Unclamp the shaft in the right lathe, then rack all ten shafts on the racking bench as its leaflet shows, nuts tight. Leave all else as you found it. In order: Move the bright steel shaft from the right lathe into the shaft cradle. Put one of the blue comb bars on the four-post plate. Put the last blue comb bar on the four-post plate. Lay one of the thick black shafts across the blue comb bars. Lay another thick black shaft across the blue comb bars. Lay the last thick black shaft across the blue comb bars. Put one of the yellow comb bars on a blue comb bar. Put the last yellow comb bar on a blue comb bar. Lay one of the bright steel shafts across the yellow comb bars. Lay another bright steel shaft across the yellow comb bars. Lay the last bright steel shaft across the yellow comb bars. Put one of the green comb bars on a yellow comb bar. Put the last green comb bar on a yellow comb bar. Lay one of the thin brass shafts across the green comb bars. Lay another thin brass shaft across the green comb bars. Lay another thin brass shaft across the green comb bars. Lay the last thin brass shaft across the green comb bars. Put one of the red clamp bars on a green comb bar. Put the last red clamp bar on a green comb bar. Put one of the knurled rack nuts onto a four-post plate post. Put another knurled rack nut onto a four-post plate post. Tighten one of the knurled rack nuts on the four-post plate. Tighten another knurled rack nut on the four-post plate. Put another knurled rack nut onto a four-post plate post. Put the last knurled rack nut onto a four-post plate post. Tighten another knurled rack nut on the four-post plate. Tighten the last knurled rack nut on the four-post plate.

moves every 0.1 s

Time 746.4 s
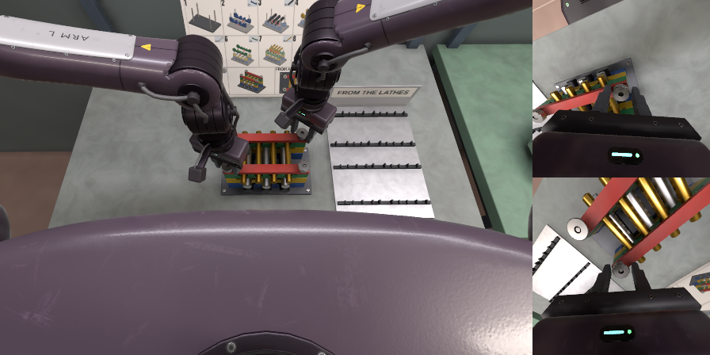C568 R525638333500600500420500560037e579523307 L479638310501600500408501539037e411544304 E500568

L501500499
hold
R500500499500501500485 L500499499500500500485
L500499499
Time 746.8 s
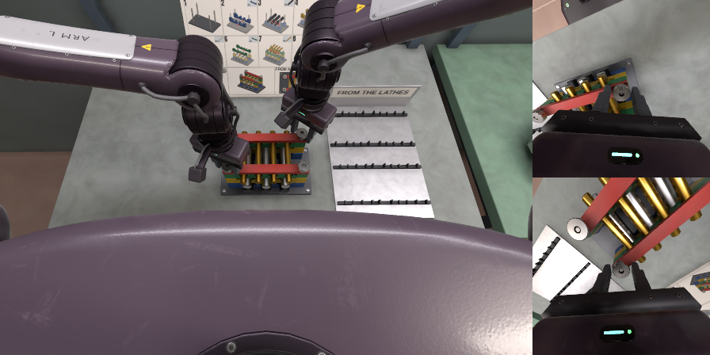C568 R525638333500600500421500561037e579524307 L479638311501600500408501539037e411544304 E500568

R500499499500500500500
hold
hold
hold
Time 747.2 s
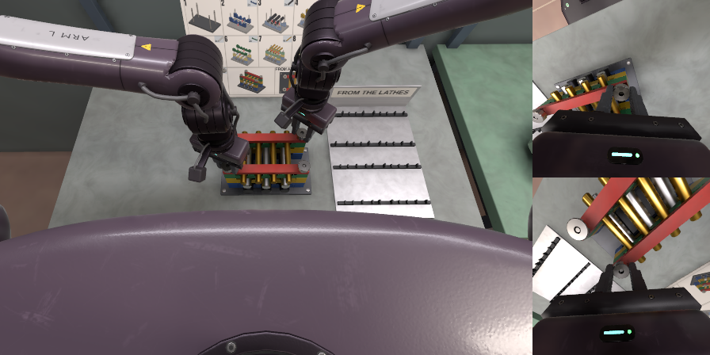C568 R525638333500600500421500561029e579524307 L479639311501600500408501539029e411544304 E500568

R500499499500509500500 L500500498500509500500
R500499499500530500490 L500500498500530500491e503493501
R500499499500548500500 L500500498500548500500
R500499499501554500500 L500500499501555500500
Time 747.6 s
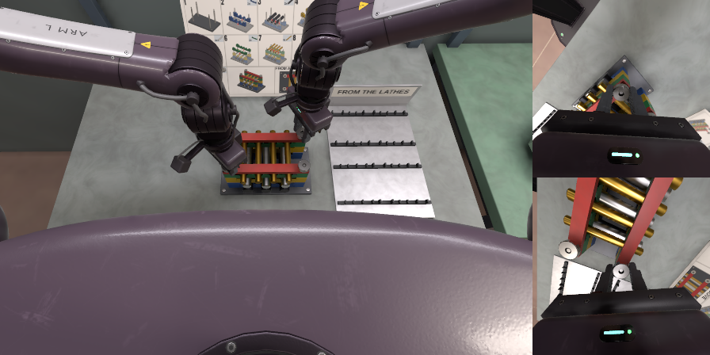C568 R525638333500600500461500592029e581526307 L479638310501600500439501580029e411541304 E500568

R500499499501555500500 L500500499501556500500e506490502
R500499499500556500500 L500500499501555500500
R500499499500556500500 L500500499501555500500
R500499499500555500500 L500500499501555500500e505490501
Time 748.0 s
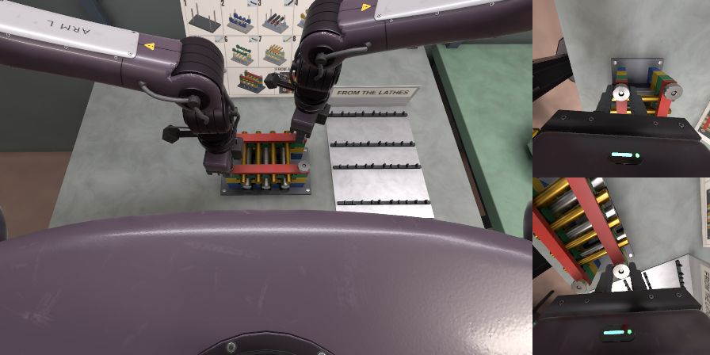C568 R525638333500600500542500591029e585534307 L479639310500600499519501598029e413538305 E500568

R500499499500556500500 L500500500501556500500
R500499499500556500500e504511500 L500500500501556500500
R500499499500555500500 L500500500501555499500e505488500
R500499499500555500500 L500500500501556499500
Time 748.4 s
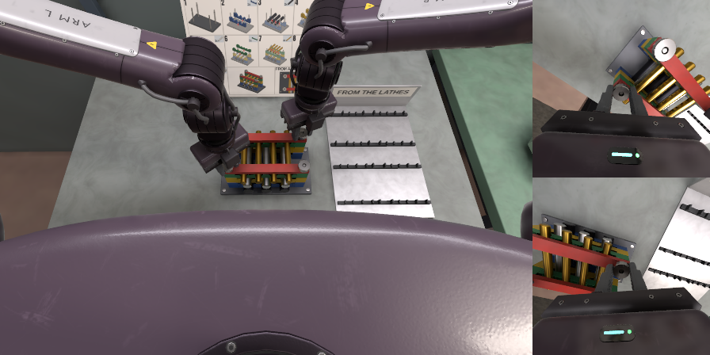C568 R525638333500600500596500529028e587539307 L479638310500600499586500551029e416532305 E500568

R500499499500556500500e499506501 L500500500501556499500
R500499499500556499500e499500501 L500500500501556499500
R500499499500555499500e498501501 L501500500501555499500
R500499499500555499500e498500501 L501500500501555499500
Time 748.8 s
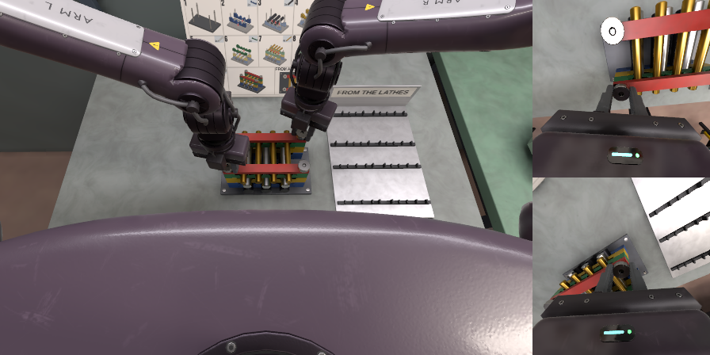C568 R525638333500600500585500447028e588541307 L479639310500600499595500470029e419527305 E500568

R501499499500556500500 L501500500501556499500
R501499499500556500500e497499501 L501500500501556499500
R501499499500555500500 L501500500500555499500
R500499499500555500500e497498501 L501500500500555499500e502496499
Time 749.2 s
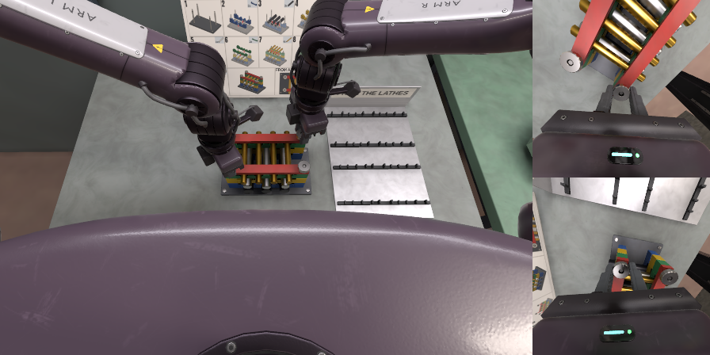C568 R525639333500600500517500402028e588542307 L479639311500600500541500409029e422523305 E500568

R500499499500556500500e497498501 L502499500500556499500
R500499499500556500500 L502499500500556499500e499503500
R501499499500556500500e497500501 L502500499500556499500
R501499499500556500500 L502499499500556499500e499501500
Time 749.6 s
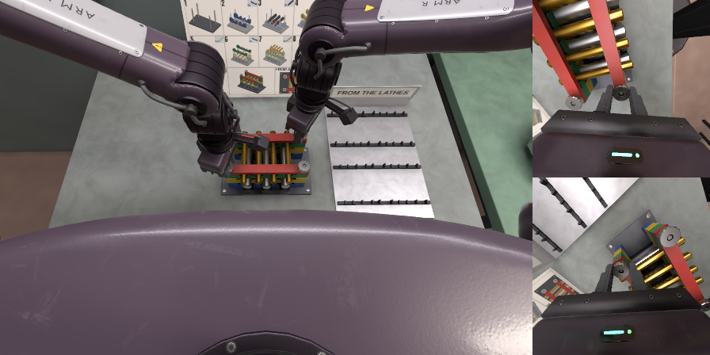C568 R525639333500600500438500422028e588541307 L479639311500600500459500409029e423522304 E500568

R501499499500555500500e498498501 L502500499500555499500e498505501
R501499499500556500500e497499501 L502499499501555499500
R500499499500547500500 L501499499501547499500
R501499499500526500500 L501499499500526500500
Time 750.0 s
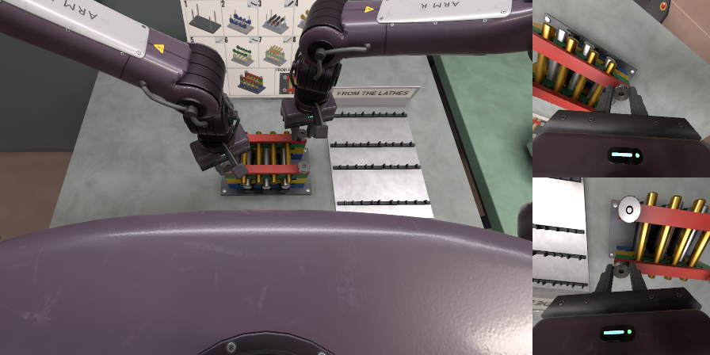C568 R525639333500600500401500483028e588542307 L479640311500600500409500459029e424520304 E500568

hold
hold
R501499499500500500510 L501499498500500500510
R500499499500500500509 L501499498500500500509
hold
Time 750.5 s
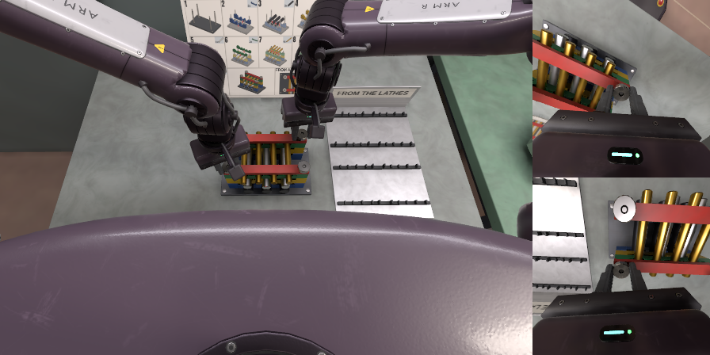C568 R525639333500600499401500486028e589543307 L479640311500600500408500462029e424520304 E500568

hold
hold
hold
R500499499500498500500 L500500499500498500500
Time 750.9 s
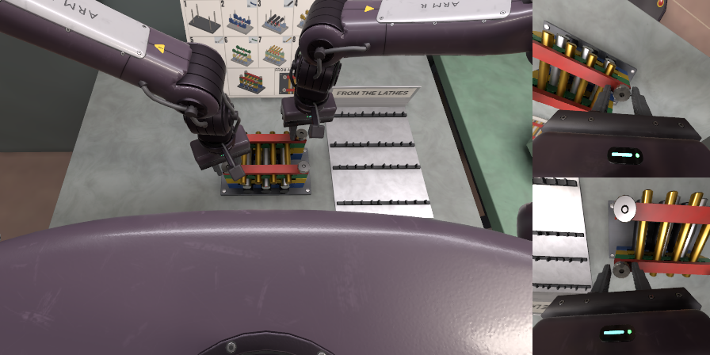C568 R525639333500600499401500486037e588543307 L479639310500600500408500462038e424520304 E500568

R500499499500481500500 L500500499500481500500
R500500498500459500500e496491501 L500500499500459500500
R500500498500447500500 L499500499500447500500
R500499499500445500500 L499499499500445500500
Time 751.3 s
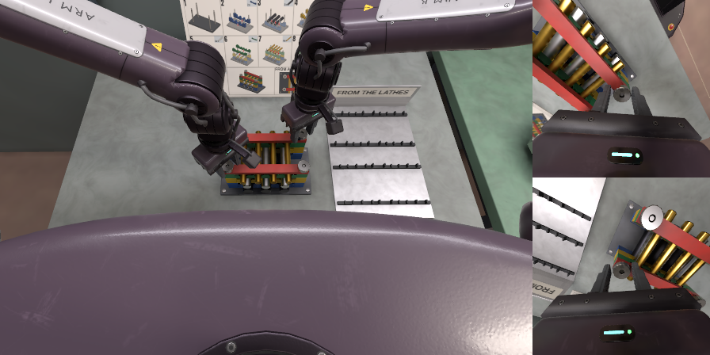C568 R525639333500600500421500438037e587539307 L479639310500600500439500421038e421524305 E500568

R500499499500445500500e493487501 L500499499500445500500
R500499498500444500500 L500500499500445500500
R500499498500444500500 L500499499500444500500e496512501
R500499499500445500500 L500499499500444501500
